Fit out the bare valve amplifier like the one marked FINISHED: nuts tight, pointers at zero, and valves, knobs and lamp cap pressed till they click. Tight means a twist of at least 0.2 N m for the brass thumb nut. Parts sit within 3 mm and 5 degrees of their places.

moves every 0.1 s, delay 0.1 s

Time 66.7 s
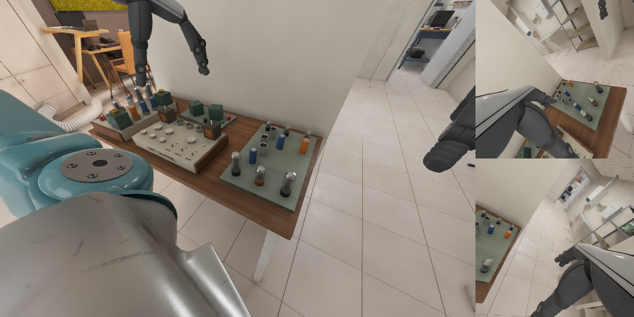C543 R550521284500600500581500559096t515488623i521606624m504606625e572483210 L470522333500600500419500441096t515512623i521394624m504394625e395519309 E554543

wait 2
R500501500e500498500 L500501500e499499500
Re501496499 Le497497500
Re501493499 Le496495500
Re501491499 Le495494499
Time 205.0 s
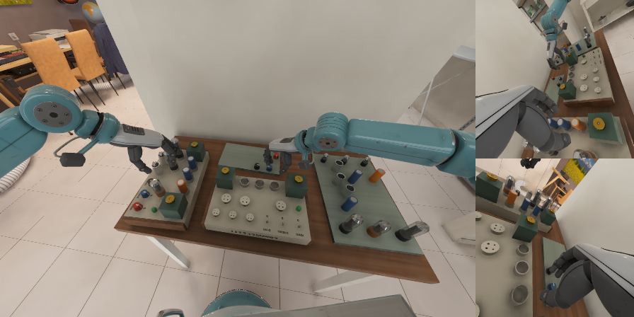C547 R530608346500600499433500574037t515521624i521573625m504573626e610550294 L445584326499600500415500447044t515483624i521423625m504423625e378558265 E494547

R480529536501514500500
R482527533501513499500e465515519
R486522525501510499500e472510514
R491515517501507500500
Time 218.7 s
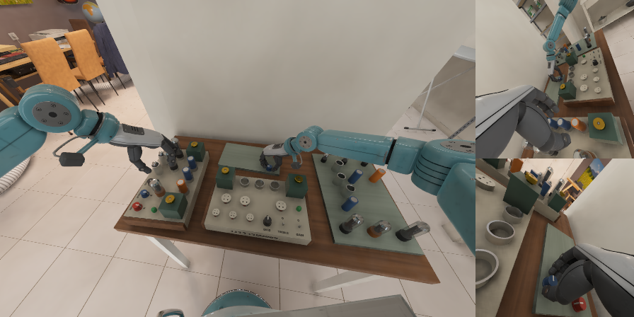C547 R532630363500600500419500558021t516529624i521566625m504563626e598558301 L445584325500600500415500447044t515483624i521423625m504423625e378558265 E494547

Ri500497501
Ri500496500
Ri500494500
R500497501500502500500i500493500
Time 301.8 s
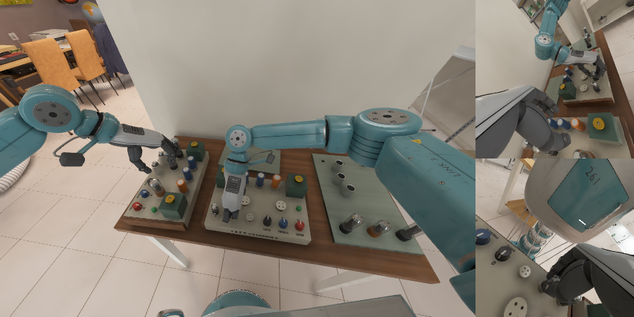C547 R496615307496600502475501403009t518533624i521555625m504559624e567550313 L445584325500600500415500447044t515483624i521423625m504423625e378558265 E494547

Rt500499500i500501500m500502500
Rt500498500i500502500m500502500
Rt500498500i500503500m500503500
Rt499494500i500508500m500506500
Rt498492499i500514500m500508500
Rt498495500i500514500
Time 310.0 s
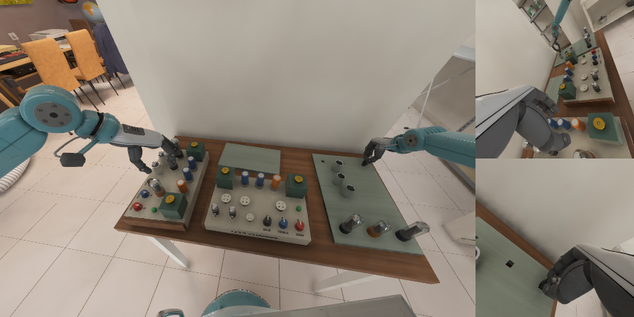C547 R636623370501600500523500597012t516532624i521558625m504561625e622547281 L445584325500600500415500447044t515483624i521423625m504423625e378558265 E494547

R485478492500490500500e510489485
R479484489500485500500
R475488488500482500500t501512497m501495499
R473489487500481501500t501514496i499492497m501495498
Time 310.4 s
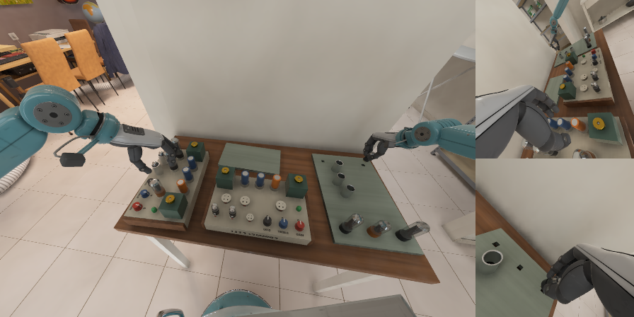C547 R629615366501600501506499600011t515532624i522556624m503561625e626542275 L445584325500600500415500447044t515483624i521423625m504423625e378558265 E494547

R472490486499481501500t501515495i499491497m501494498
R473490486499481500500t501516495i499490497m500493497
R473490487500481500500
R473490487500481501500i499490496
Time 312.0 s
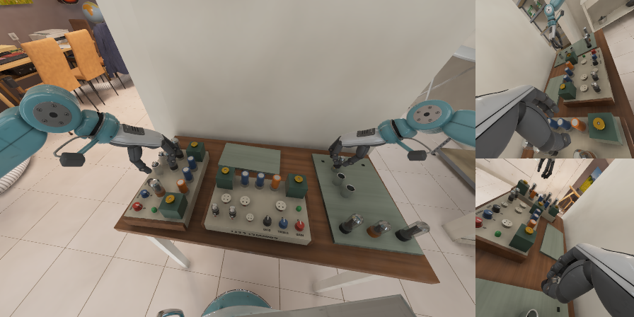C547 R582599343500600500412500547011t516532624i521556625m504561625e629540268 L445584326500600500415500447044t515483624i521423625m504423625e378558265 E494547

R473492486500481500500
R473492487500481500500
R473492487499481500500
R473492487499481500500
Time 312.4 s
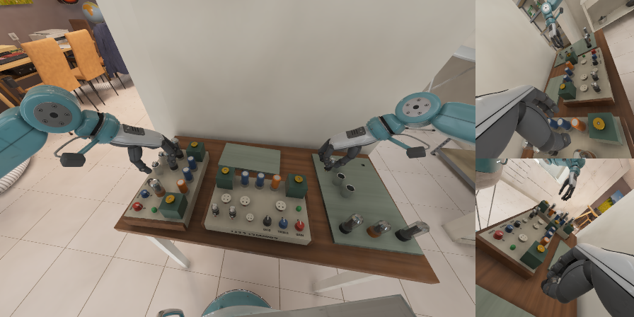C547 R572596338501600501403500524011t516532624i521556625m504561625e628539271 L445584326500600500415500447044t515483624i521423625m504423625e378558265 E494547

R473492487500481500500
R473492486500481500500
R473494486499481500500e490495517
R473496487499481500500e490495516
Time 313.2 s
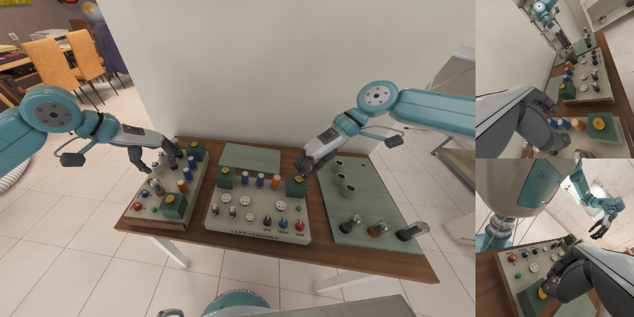C547 R549592326500600500405500469011t516532624i521556625m504561625e620537284 L445584325499600500415500447044t515483624i521423625m504423625e378558265 E494547

R473505487500481500500
R473508487500481500500
R473511487500481500500
R473512486500481500500
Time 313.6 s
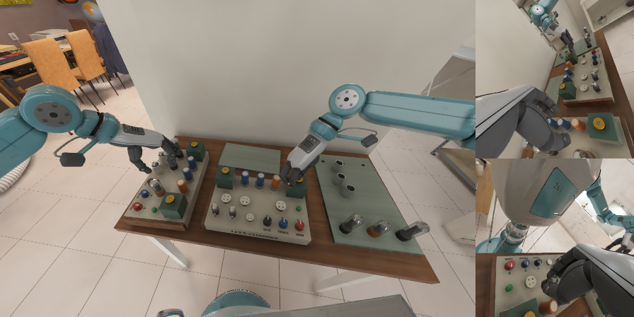C547 R537595319500600501419501441011t516532624i521556625m504561625e610538295 L445584325499600500415500447044t515483624i521423625m504423625e378558265 E494547

R473512487500481500500e476503520
R473513487500481500500e473503520
R473513487499482500500e472505519
R473513486499482500500t500511497i499493497e470507518
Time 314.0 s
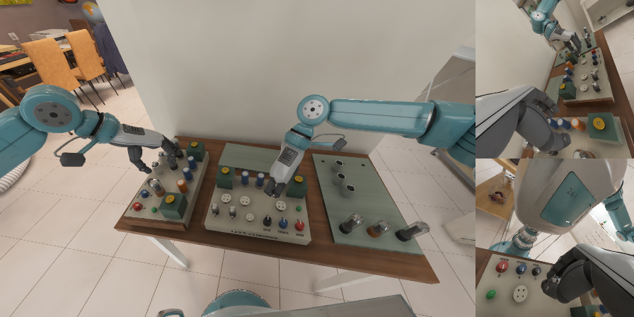C547 R527600314500600500436501423011t516532624i521556625m504561625e602540301 L445584326499600500415500447044t515483624i521423625m504423625e378558265 E494547

R474514486500481500500t500510497e468507517
R473514487501481500500
R474515487500482500500t501510497
R476515488500484500500i500494498
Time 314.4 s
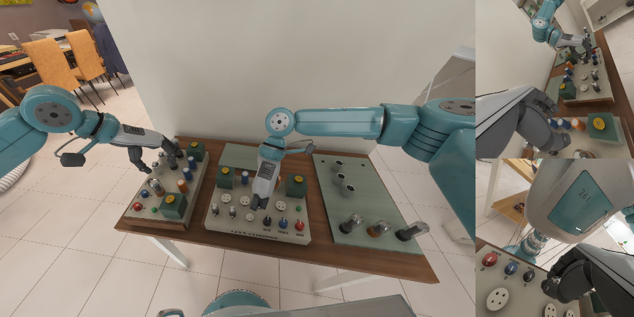C547 R515606309501600500459501409011t515532624i521556624m504561625e588543308 L445584326499600500415500447044t515483624i521423625m504423625e378558265 E494547

R482512491500487501500t501512497i500493498
R489508494500491501500t501511497i500494498
R495504497i499494498
R498501499
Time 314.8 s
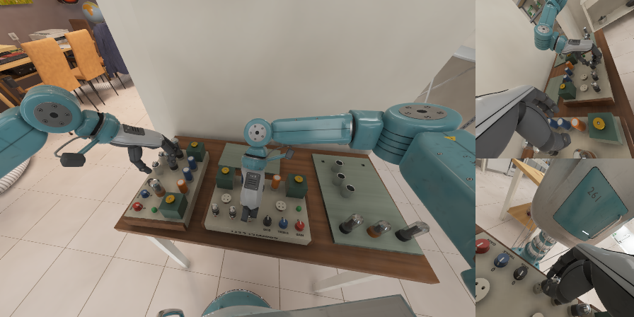C547 R509610305500600500475500403011t515532624i522556625m504561625e578546312 L445584326499600500415500447044t515483624i521423625m504423625e378558265 E494547

hold
hold
hold
R502500500501500500500
R503501500502500502500
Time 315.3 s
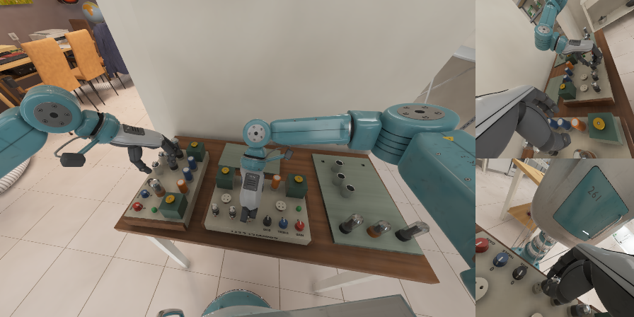C547 R508610305500600500475500403011t515532624i521556625m504561625e577547312 L445584326500600500415500447044t515483624i521423625m504423625e378558265 E494547

R504502500502500503500
R504503500502500504500
R503503500
R502504500
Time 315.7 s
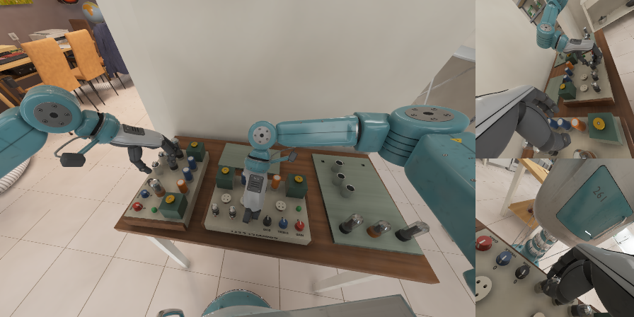C547 R510611305496600503475502403011t515532624i521556625m504561625e580547311 L445584326500600500415500447044t515483624i521423625m504423625e378558265 E494547

hold
R500502500
hold
R500501500
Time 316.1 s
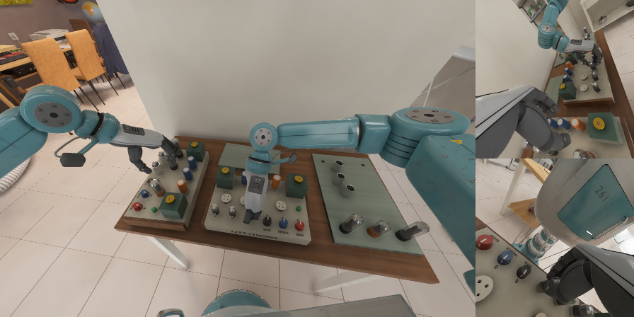C547 R510612305495600503475502403009t516533624i521554624m504561625e581548311 L445584326500600500415500447044t515483624i521423625m504423625e378558265 E494547

hold
hold
R500502500501500501500
R500504500
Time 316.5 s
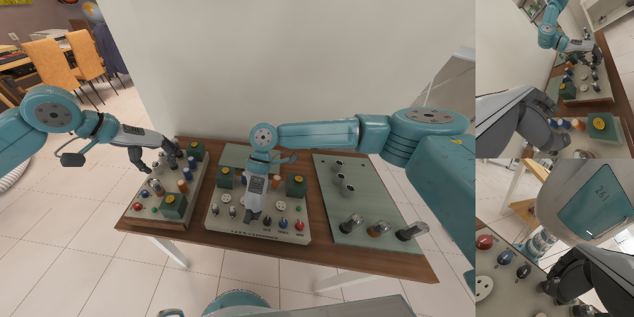C547 R510612305495600503475502403008t516534624i521554624m504561625e581548311 L445584326500600500415500447044t515483624i521423625m504423625e378558265 E494547

R501506500501500501500m501494497
R502508500501500501500t500511496i500495498e501499500
R502509499502500501500t500513496i500494498m501493498e501499500
R501509499i499494497e502503499
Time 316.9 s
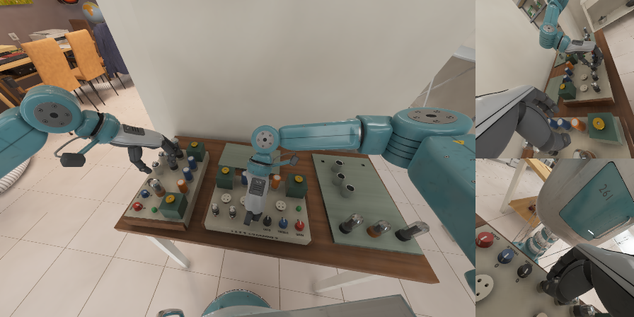C547 R510614305493600505475503403007t517534623i521553624m504561624e582548310 L445584326500600500415500447044t515483624i521423625m504423625e378558265 E494547

R502510500501500501500t499513496m500493498e502505499
R502510501m500495499e501505499
Rm500494498
Rt500510496i500497499m500497499
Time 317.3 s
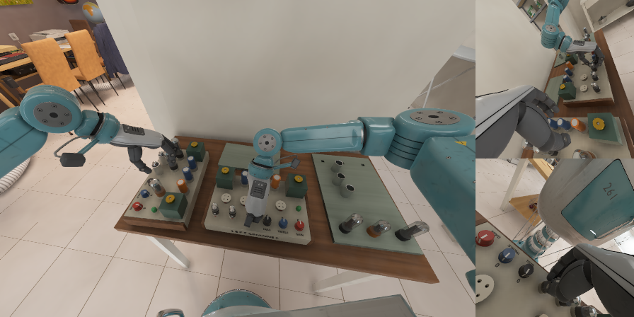C547 R510615305492599506475504403005t517536623i520552623m504560624e583548310 L445584326500600500415500447044t515483624i521423625m504423625e378558265 E494547

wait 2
R500503500t499510497i500496499m501495499
Rt499508498m501496500
Rt500503500i500499500m500499500
R500503500t500499500i500501500m500501500
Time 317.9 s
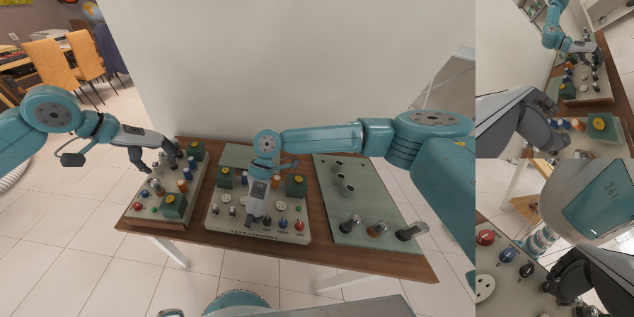C547 R511616305492599506475504403004t518537623i521552623m504561624e583549310 L445584326500600500415500447044t515483624i521423625m504423625e378558265 E494547

Rt500499500i500502500m500502500
Rt499498500i500503500m500502500
R499502500t499497500i500504500m500503500
Rt499493500i500510501m500506500
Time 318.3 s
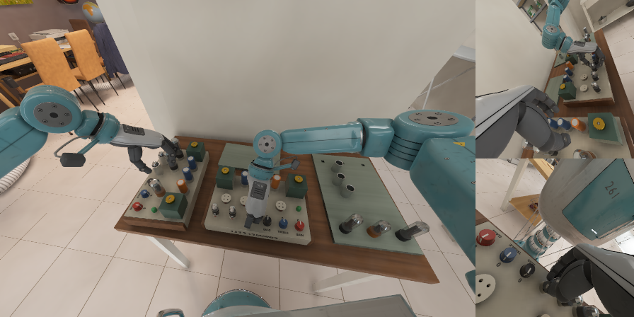C547 R511616305492599506475504403008t518535623i521553623m504563624e583549310 L445584326500600500415500447044t515483624i521423625m504423625e378558265 E494547

Rt498489500i500515501m500508500
Rt497488501i500514502m500505501
Rt498494501i500508501
Rt499499501i500502501
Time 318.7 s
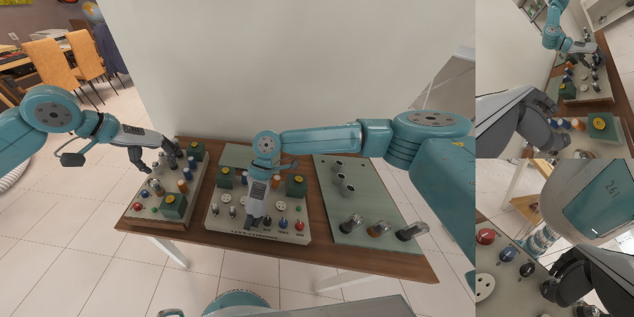C547 R510616304492599506475504403028t517525623i521567624m504570624e583549310 L445584326500600500415500447044t515483624i521423625m504423625e378558265 E494547

hold
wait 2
R500499500t499500500
R500494500
R500487500t499497500i500503500m500502500
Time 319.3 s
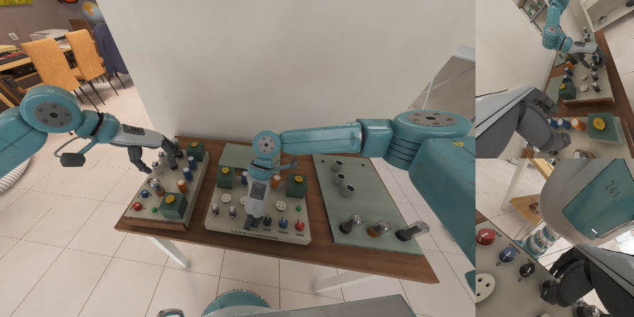C547 R510616304492599506475504403031t516524624i521569625m504570625e583549310 L445584326500600500415500447044t515483624i521423625m504423625e378558265 E494547

R501477500500501500500t500494500i500507500m500506500
R503471501500502500500
R510473504499506500500
R517480508499510500500
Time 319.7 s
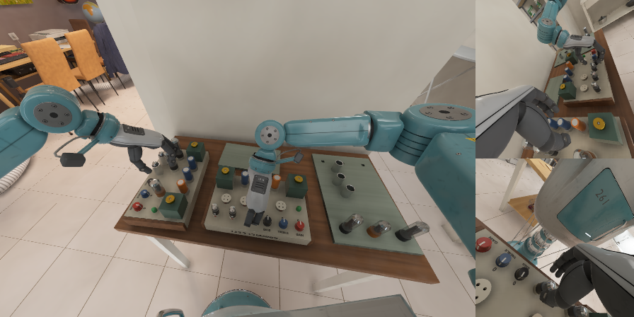C547 R511607305492599507473504404040t515520624i521575625m504575625e585545310 L445584326500600500415500447044t515483624i521423625m504423625e378558265 E494547

R523488511498514500500e528491488
R527494513498517500500e530494485
R529497514498519500500e532497482
R529497514498518500500e530498481
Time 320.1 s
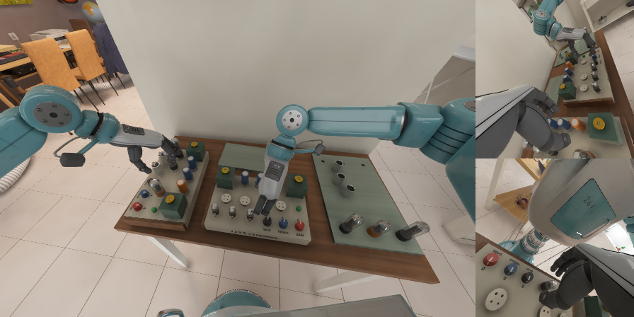C547 R521601309493600506452502412043t515518624i521576625m504576625e599541303 L445584325500600500415500447044t515483624i521423625m504423625e378558264 E494547

R529496514498518500500
R529496514498518500500
R529497514498519500500
R529497514498519500500
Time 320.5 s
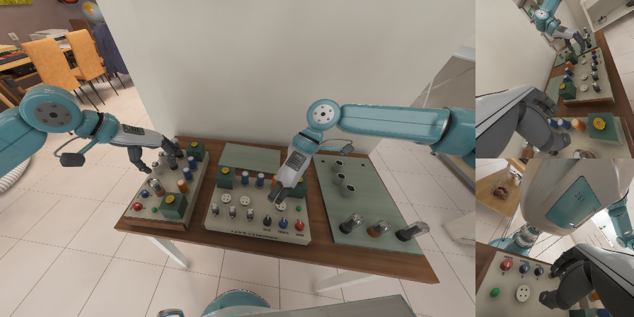C547 R532600315494600505433500426043t515518624i521576625m504576625e608541297 L445584325500600500415500447044t515483624i521423625m504423625e378558265 E494547

R529497515499518500500
R530498514499518500500
R530500514499518500500
R529500514498518499500e515497481
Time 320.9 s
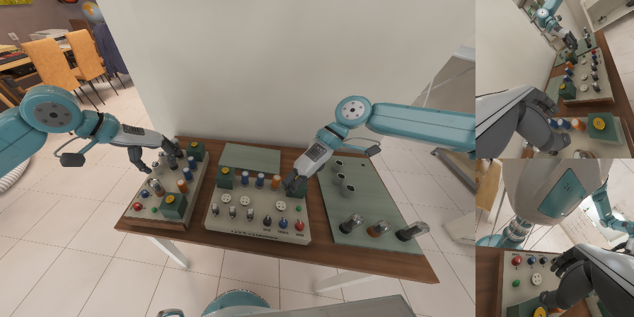C547 R545599321495600504416498446043t515518624i521576625m504576625e617541288 L445584325500600500415500447044t515483624i521423625m504423625e378558264 E494547

R529500514499518499500e513496482
R529500514499519500500
R529503514499519500500
R529506514499518499500
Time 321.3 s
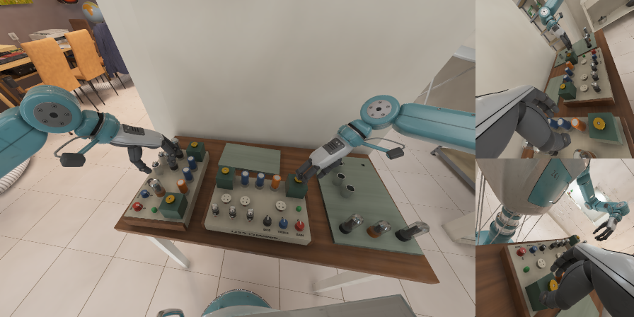C547 R558599327496600503403497474043t515518624i521576625m504576625e624541278 L445584326500600500415500447044t515483624i521423625m504423625e378558265 E494547

R529509514499518499500
R529512514499519499500
R529514514499518500500
R529516514499518500500
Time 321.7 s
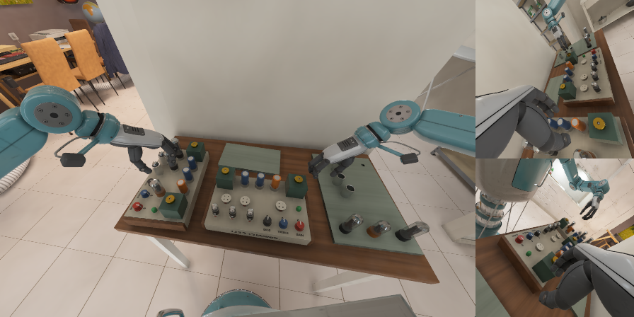C547 R569602333498600502400498498043t515518624i521576625m504576625e626542274 L445585326500600500415500447044t515483624i521423625m504423625e378558265 E494547

R530516514500519499500
R529516513500519499500
R529515513499518499500
R529515514499518499500
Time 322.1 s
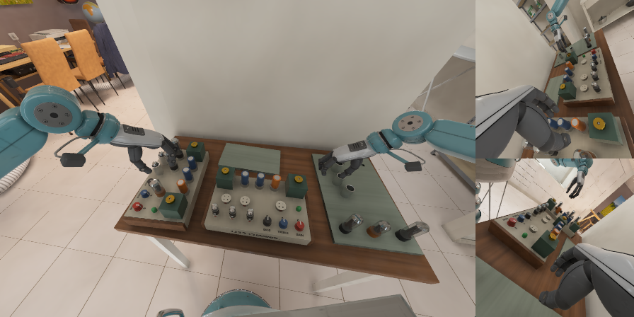C547 R583610339499600501404498528043t515518624i521576625m504576625e628544270 L445585326500600500415500447044t515483624i521423625m504423625e378558265 E494547

R528515514500518499500
R526514512500516499500
R520511509500512499500
R513507506500508499500
